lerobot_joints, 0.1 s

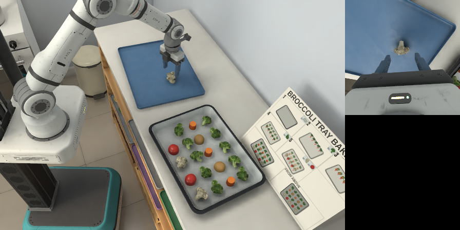R joints -35 40 92 0 48 -10, 541 337 80, 0 0 -100, 70 -71 0, 67. Torso joints 534. Base. Camera 514 -705 1030, 3 63 -78, 100 0 4
{"j1.pos": -34.9, "j2.pos": 40.4, "j3.pos": 91.7, "j4.pos": 0.0, "j5.pos": 48.1, "j6.pos": -9.6, "grip.pos": 61, "t1.pos": 533.7, "forward.pos": 0.0, "left.pos": 0.0, "turn_left.pos": 0.0}

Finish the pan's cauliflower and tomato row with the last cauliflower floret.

{"j1.pos": -35.4, "j2.pos": 41.1, "j3.pos": 91.3, "j4.pos": 0.4, "j5.pos": 47.4, "j6.pos": -9.0, "grip.pos": 61, "t1.pos": 533.8, "forward.pos": -0.2, "left.pos": 0.0, "turn_left.pos": 0.0}
